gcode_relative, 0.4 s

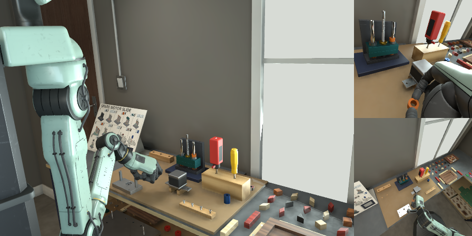R 453 157 72, 27 27 -93, 70 -71 0, 7, tips 23 36 129, 24 73 131, 8 53 81, -13 50 72. Base. Camera -233 -786 641, 66 71 -26, 72 -69 -6

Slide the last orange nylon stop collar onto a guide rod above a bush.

G91 G1 X0.8 Y0.4 Z0.6 A0.1 B-0.2 C-0.4 S4.9
M100 (index) -0.1 0.0 -0.4
M100 (middle) 0.0 0.3 0.5
M100 (ring) 0.1 -1.0 0.4
